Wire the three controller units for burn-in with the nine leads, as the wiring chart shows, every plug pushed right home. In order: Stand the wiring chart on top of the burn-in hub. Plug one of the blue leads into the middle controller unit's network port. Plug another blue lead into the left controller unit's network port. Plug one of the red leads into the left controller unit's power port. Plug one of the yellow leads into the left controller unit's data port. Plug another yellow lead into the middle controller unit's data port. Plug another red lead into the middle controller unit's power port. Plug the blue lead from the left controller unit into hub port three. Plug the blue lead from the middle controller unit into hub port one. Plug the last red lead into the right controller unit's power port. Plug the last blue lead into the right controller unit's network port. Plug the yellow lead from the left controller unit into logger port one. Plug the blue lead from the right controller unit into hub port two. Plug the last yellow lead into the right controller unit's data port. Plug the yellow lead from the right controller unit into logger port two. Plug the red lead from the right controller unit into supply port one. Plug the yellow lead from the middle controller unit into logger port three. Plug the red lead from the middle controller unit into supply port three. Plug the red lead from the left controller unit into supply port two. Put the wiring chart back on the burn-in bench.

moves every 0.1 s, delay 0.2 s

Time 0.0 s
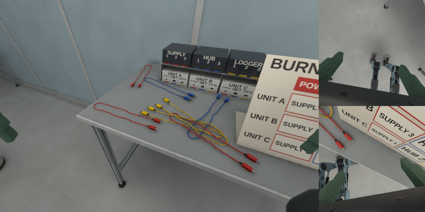C539 R593560292500600500595500532110e646527241 L417549280501600499595500532110e372528228 E481539

hold
E490499
E466498
E433496
E402493
E384492
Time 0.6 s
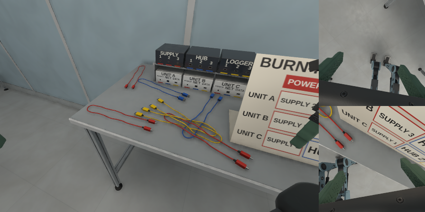C538 R580561308500600500588500548110e641527266 L408549265501600499588500548110e373528206 E471538

E381492
E397493
E427495
hold
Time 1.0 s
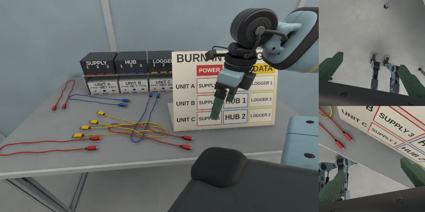C536 R531562336500600500555500584110e604528328 L400550217501600500555500584110e397529148 E443536

hold
hold
hold
hold
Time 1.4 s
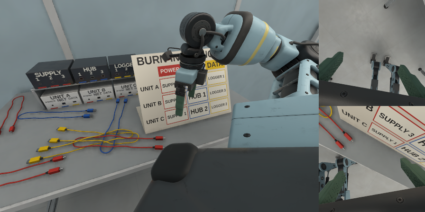C536 R521562338500600500547500588110e595528337 L402550208501600500547500588110e405529139 E438536

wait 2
R500498500 L500498500
R500494500e502490498 L500493500e501493500
R500487500e503481497 L501486500e502486499
R501481500e502479498 L501481500e502481500
R500477500500500501500e500481500 L500476500500500501500e502480501
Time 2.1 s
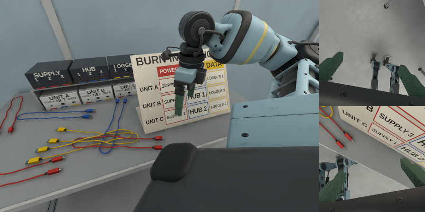C536 R520561338500600500547500589110e594527337 L401549208501600500547500588110e405528140 E438536

R500477500e500481501 L500476500e502479501
R500478500e500479501 L500477500e503478500
R500477500e500478501 L500478500e503477499
R500476500e499479501 L500477500e503477500
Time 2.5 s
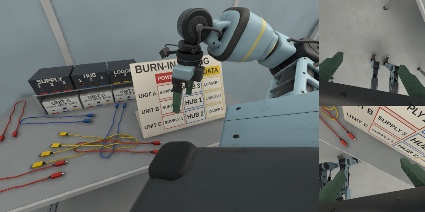C536 R519560339499600500546500589110e593526338 L399547209500600500547500588110e404526141 E438536

R500480500e500481501 L500479500e503480500
R500481500e500482501 L500480500e503481500
R500482500e500483501 L500481500e503482499
R500483500e500484501 L500483500e503483499
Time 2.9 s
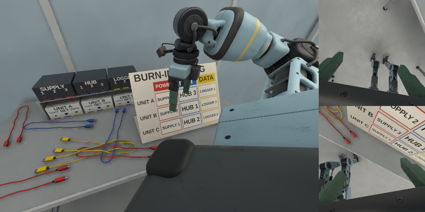C536 R516560340499600500546500589110e590527340 L397547210500600500547500588110e403526143 E438536

R500484500e500485501 L500484500e503484499
R500485500e501486501 L500485500e503485499
R500486500e501486501 L501486500e503486499
R500485499e500486502 L500485500e503486500
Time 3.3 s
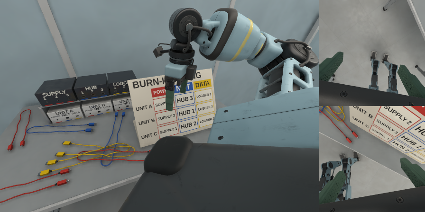C536 R513560342499600500546500589110e587529342 L394548211500600500547500588110e401528144 E438536

R500485499e500485502 L500485501e504485500
R499487500e501482502 L499488501e505484499
R499493501e501484501 L499495501500500499500e504488498
R500499501500500499500e500492500 L499501500
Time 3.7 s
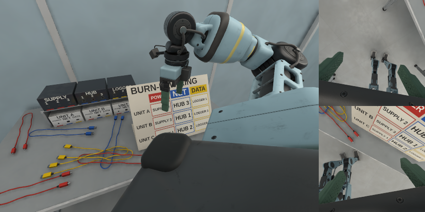C536 R509563344499600500546500589110e583532345 L390551214500600500547500588110e398531146 E438536

R500502500e499499500
Re499501500
hold
hold
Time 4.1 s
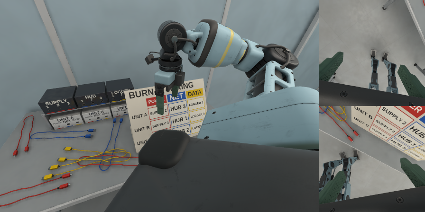C536 R508566345500600500546500589110e582532345 L388554214501600500547500588110e398532147 E438536

B500499499
B500497494
B500492486
B501487477
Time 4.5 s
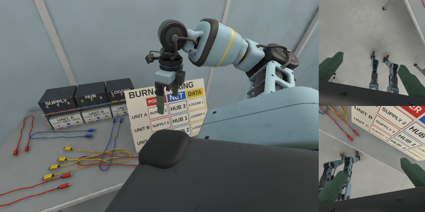C536 R508566345500600500546500589110e582532346 L388554215501600500547500588110e398532147 E438536

B501482468
B501478460
B500475454
B500472448
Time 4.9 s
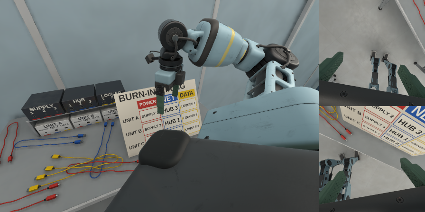C536 R508565345500600500546500589110e584532346 L388554215501600500547499588110e397532150 E438536

B500468443
B500466439
B500465437
B500464435
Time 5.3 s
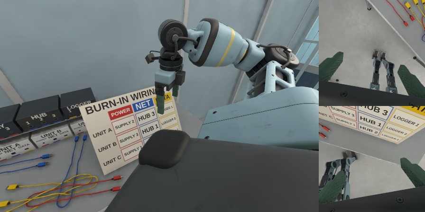C536 R508565345500600500546500589110e586532346 L388554215501600500547499588110e397532152 E438536

B500464434
B500465435
B501466438
B501467441
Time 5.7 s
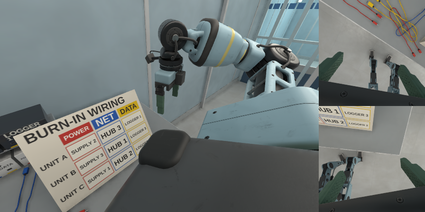C536 R508566345500600500546500589110e586532345 L388553214501600500547500588110e397532151 E438536

B500470445
B500473451
B500477458
B501481465
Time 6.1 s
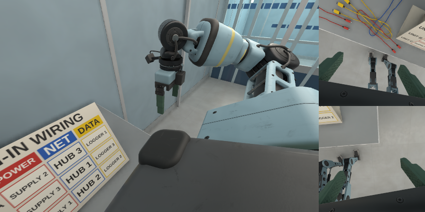C536 R508566345500600500546500589110e584532345 L388553214501600500547500588110e397532150 E438536

B501485473
B501490482
B500495490
hold
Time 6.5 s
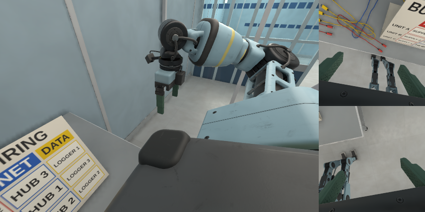C536 R508566345500600500546500589110e582532345 L388553214501600500547500588110e397532147 E438536

hold
hold
hold
hold
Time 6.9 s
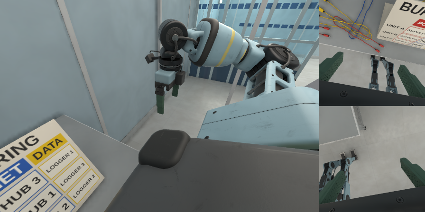C536 R508565345500600500546500589110e582532346 L388553215501600500547500588110e398532147 E438536

hold
L500500500
hold
hold
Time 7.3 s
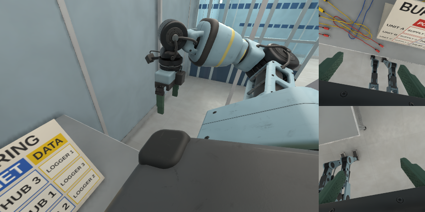C536 R508565345500600500546500589110e581532345 L388553215501600500547500588110e398532147 E438536

E508501
E529505
E560512
E593518
E620523
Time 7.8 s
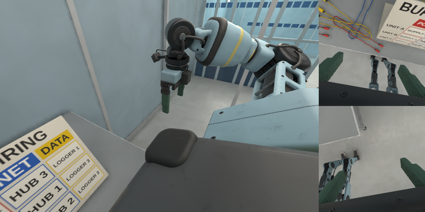C537 R520565344500600500556500583110e594531336 L388553227501600500556500583110e390532158 E444537

E637526
E640527
E631526
E609521
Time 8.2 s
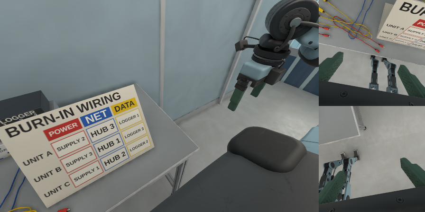C543 R580562316500600500591500541110e638529270 L406550287501600500591500541110e371529227 E476543

E578515
hold
hold
hold
